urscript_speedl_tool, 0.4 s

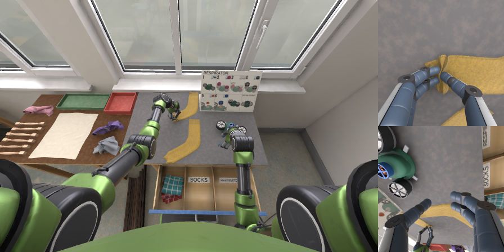R 201 720 362, -20 95 24, -30 17 -94, 36, tips 0 -27 145, 12 26 146, -12 26 146. L -105 823 608, 1 100 1, 86 -2 51, 0, tips 0 7 146, 12 -11 147, -12 -10 146. Base. Head 0 57. Camera 1601, 0 84 54, 100 0 0

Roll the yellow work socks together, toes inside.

speedl(in_tool([0.000, 0.000, 0.000, 0.00, 0.00, 0.00]), a=5) # right
rq_move(182) # right
set_thumb([0.000, 0.000, 0.000]) # right
set_index([0.000, 0.000, 0.000]) # right
set_middle([0.000, 0.000, 0.000]) # right
speedl(in_tool([0.000, 0.000, 0.000, 0.00, 0.00, 0.00]), a=5) # left
rq_move(255) # left
set_thumb([0.000, 0.008, -0.001]) # left
set_index([0.000, 0.010, 0.000]) # left
set_middle([0.000, 0.011, 0.000]) # left
set_base([0.000, 0.000, 0.000])
set_head([0.00, 0.00])
